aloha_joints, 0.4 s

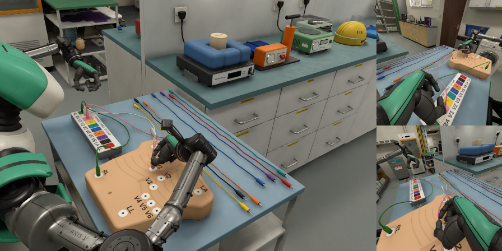R joints 121 72 -96 109 144 -66 -7, 448 -149 936, -53 44 -72, 64 77 -1, 0, tips 17 37 106, 19 57 108, 7 43 74, -10 40 66, -21 39 59. L joints 86 98 -54 109 146 -77 -8, 412 294 974, -38 -56 -74, -82 58 -1, 5, tips 18 -32 106, 18 -61 107, 7 -43 74, -10 -40 66, -21 -39 60. Torso joints 114. Base. Camera 95 -792 1523, 51 68 -53, 82 -57 5
[1.500, 1.707, -0.948, 1.899, 2.548, -1.344, -0.144, 0.05, 0.018, -0.032, 0.106, 0.018, -0.061, 0.107, 0.007, -0.043, 0.074, -0.010, -0.040, 0.066, -0.021, -0.039, 0.060, 2.120, 1.263, -1.683, 1.894, 2.508, -1.161, -0.121, 0.00, 0.017, 0.037, 0.106, 0.019, 0.057, 0.108, 0.007, 0.043, 0.074, -0.010, 0.040, 0.066, -0.021, 0.039, 0.059, 0.114, 0.000, 0.000, 0.000]

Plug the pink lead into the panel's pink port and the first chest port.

[1.499, 1.701, -0.947, 1.896, 2.545, -1.345, -0.141, 0.06, 0.018, -0.033, 0.106, 0.018, -0.061, 0.107, 0.007, -0.043, 0.074, -0.010, -0.040, 0.065, -0.021, -0.039, 0.060, 2.079, 1.269, -1.692, 1.902, 2.495, -1.133, -0.155, 0.00, 0.017, 0.037, 0.107, 0.019, 0.057, 0.108, 0.006, 0.043, 0.074, -0.010, 0.040, 0.066, -0.021, 0.039, 0.059, 0.114, 0.000, 0.000, 0.000]
